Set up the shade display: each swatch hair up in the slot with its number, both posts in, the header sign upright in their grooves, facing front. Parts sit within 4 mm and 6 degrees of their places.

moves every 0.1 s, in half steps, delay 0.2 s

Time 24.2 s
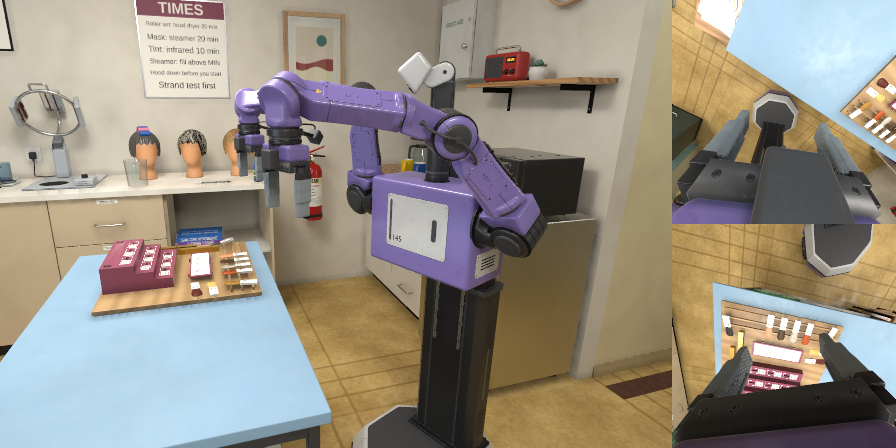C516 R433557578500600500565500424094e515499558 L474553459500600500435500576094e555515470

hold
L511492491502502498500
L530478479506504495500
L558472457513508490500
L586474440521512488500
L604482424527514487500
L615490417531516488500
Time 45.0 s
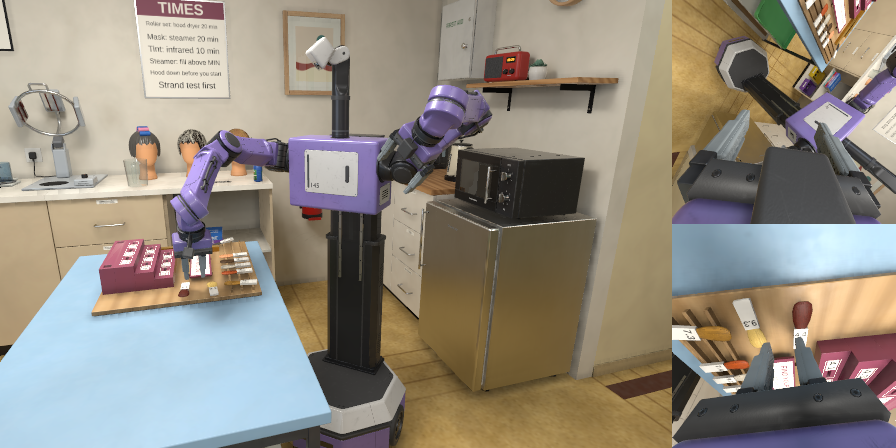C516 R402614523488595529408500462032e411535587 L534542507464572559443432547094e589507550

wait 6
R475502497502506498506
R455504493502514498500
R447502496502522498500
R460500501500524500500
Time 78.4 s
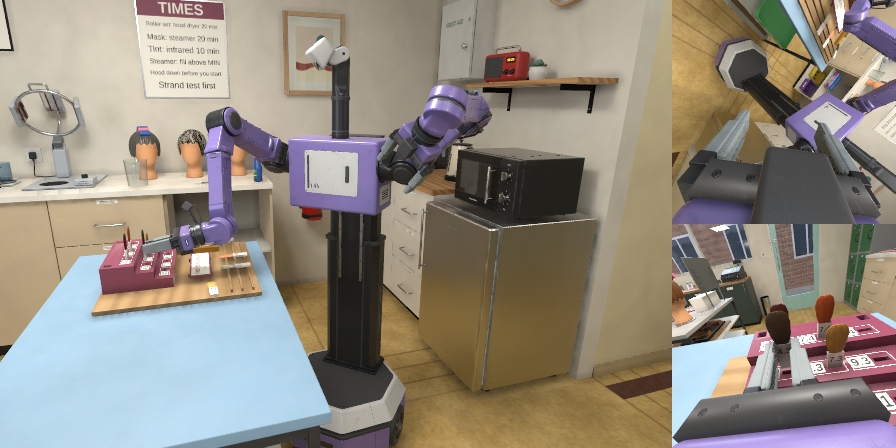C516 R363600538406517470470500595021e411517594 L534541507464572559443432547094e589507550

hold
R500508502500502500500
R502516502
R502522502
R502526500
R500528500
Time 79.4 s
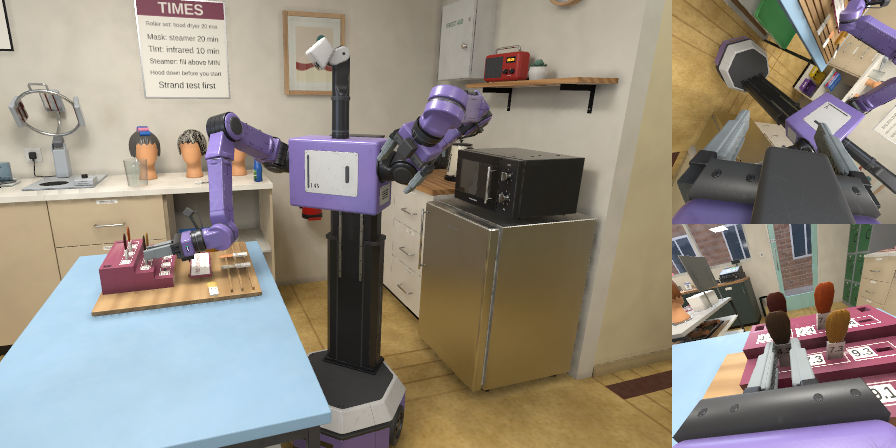C516 R363605538406517471471500596021e412521592 L534541507464572559443432547094e589507550

R500508500
hold
hold
R500502500500500500512
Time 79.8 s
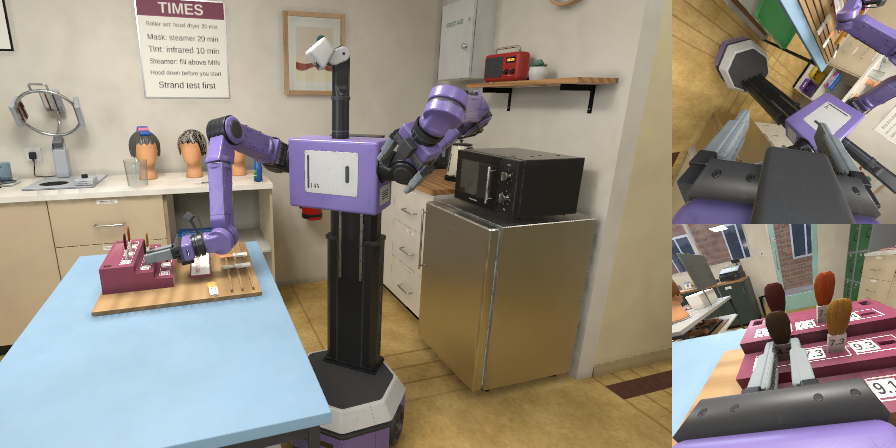C516 R363607538406517471471500596021e412523591 L534541507464572559443432547094e589507550

hold
hold
hold
hold
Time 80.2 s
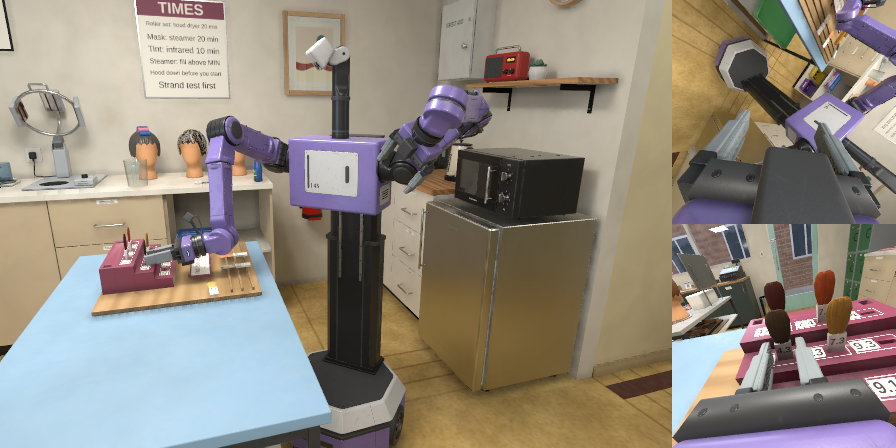C516 R363608538406517471471500596033e412523591 L534542507464572559443432547094e589507550

hold
R521490510502502498504e501486506
R539482522503504494500e503470512
R544484533513512476500e489450531
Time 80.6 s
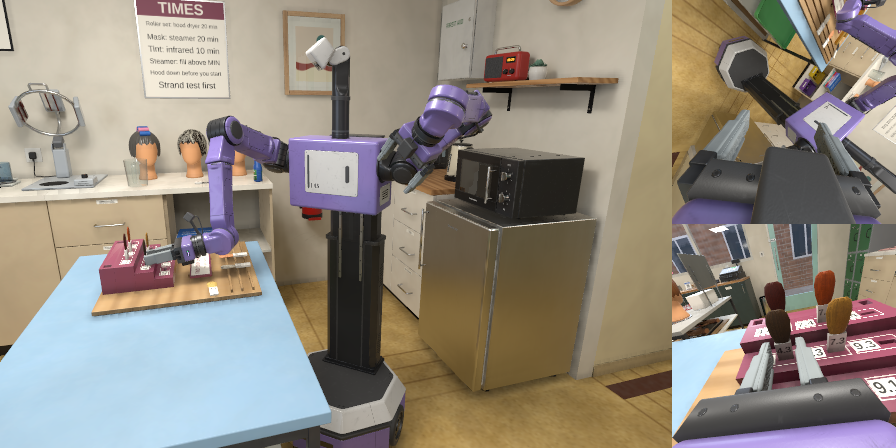C516 R363608538406517471471500596037e412523591 L534541507464572559443432547094e589507550

R535490542523520457500e468442552
R526502549531524440500e446444571
R524512552532524428500e429452586
R526516553531518422500e420464596
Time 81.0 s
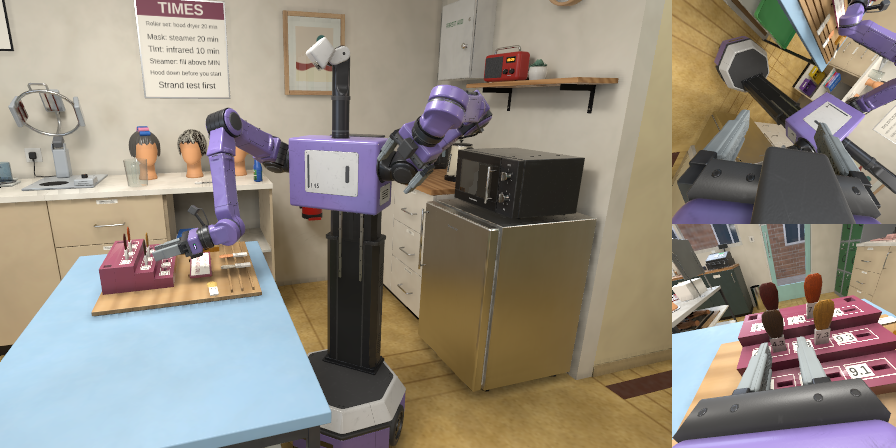C516 R369606544408534481478495597037e409515597 L534541507463572559443432547094e589507550

R528518555531512418500e415478604
R533518557529506416500e410494611
R535518556527500414500
R535518558523494415500
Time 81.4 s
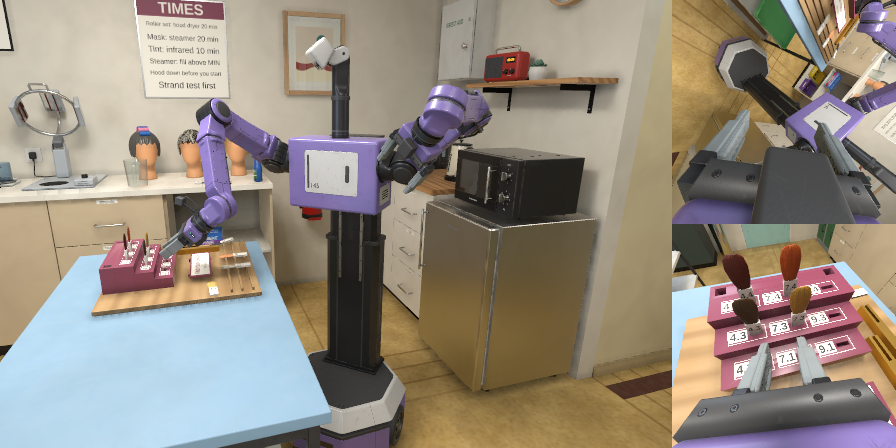C516 R372608552428569497483486598037e397511611 L534541507464572559443432547094e589507550

R537516560518490413500
R537514562516486414500
R539512564512484414500e430564615
R540510566510482414500
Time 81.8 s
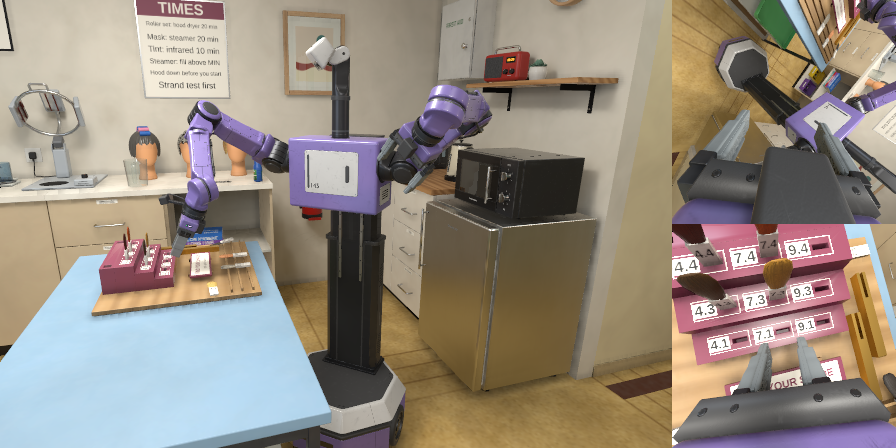C516 R377611561463593505473484595037e384514628 L534541507464572559443432547094e589507550

R542508572508480413500
R543506580506482413500
R544504588504484413500
R548500605504490413500
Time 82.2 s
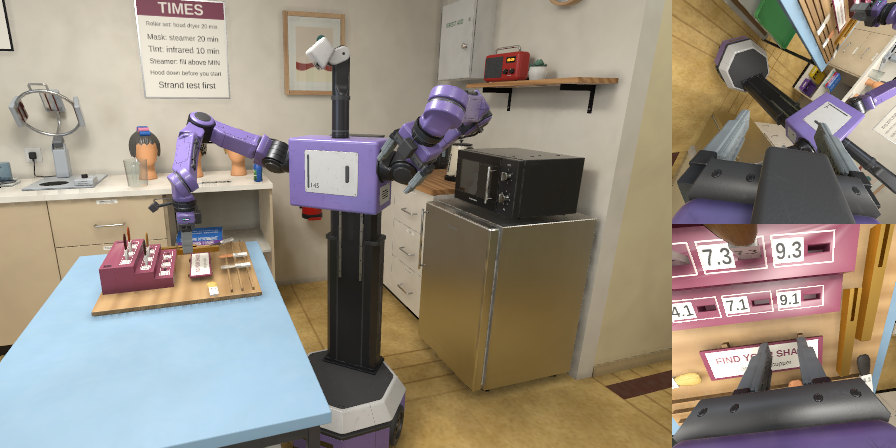C516 R383612571505599509459494591037e376525644 L534541507463572559443432547094e589507550

R550496621506496415500
R550490641514502424500
R549488651521504435500
R550484657528500448500e526644628
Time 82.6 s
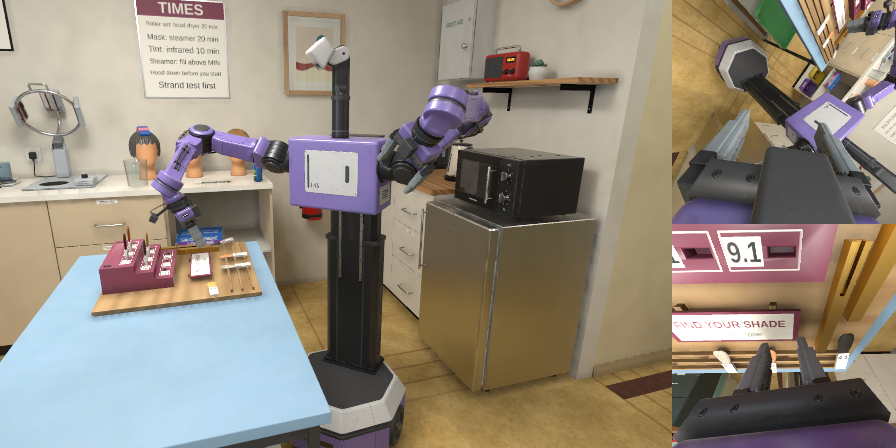C516 R390612588545588512457510590037e373537660 L534541507463572559443432547094e589507550

R545486652534494460500e539642610
R534494627531490472500e535602575
R521504594526490483500e525556543
R510508557517492490500
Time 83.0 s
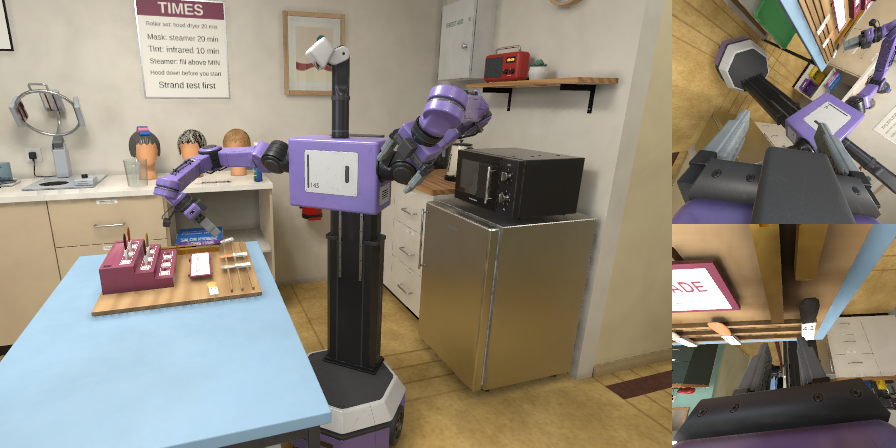C516 R397609610564573524459507591037e378558679 L534541507464572559443432547094e589507550

hold
hold
R499502506
hold
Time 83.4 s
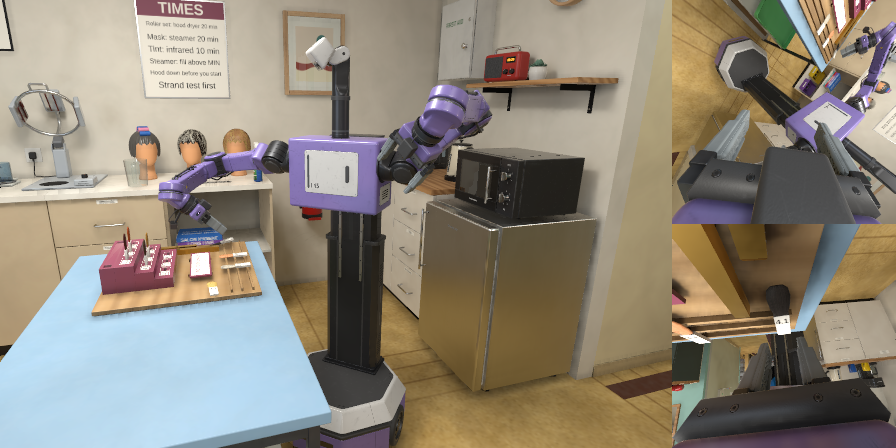C516 R398610617566568531456502590037e379561681 L534541507464572559443432547094e589507550

hold
hold
R500502500503504494500
R500504500505508489500
R500512500507510489500
